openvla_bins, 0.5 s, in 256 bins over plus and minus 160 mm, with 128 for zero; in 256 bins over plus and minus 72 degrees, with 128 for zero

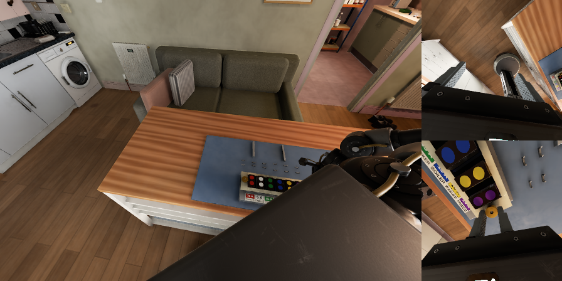R 433 207 683, 0 64 76, 40 -70 59, 26. L -577 51 183, 0 65 76, 88 -37 31, 110. Base. Head -29 50. Camera 740, 0 -65 -76

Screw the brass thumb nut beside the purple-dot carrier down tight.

128 128 128 128 196 208 1 128 128 128 128 128 128 255 128 128 128 128 128
